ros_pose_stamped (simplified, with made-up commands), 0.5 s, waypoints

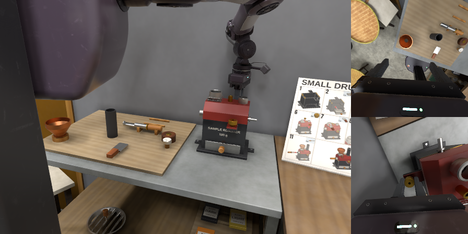R 588 -446 149, 0 0 -100, -89 46 0, 25. L 462 211 352, 0 0 -100, 0 -100 0, 110. Base. Camera -337 -254 439, 93 5 -36, 6 -100 2
right_pose: {position: {x: 0.5880, y: -0.4459, z: 0.1492}, orientation: {x: 0.519, y: -0.855, z: 0.000, w: 0.000}}
right_gripper: {position: 0.0247}
left_pose: {position: {x: 0.4621, y: 0.2111, z: 0.3524}, orientation: {x: -1.000, y: 0.000, z: 0.001, w: 0.000}}
left_gripper: {position: 0.1100}
base: {forward: 0.0000, left: 0.0000, turn_left: 0.000}

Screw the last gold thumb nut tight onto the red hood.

right_pose: {position: {x: 0.5857, y: -0.4461, z: 0.1469}, orientation: {x: -0.023, y: -1.000, z: -0.002, w: 0.004}}
right_gripper: {position: 0.0226}
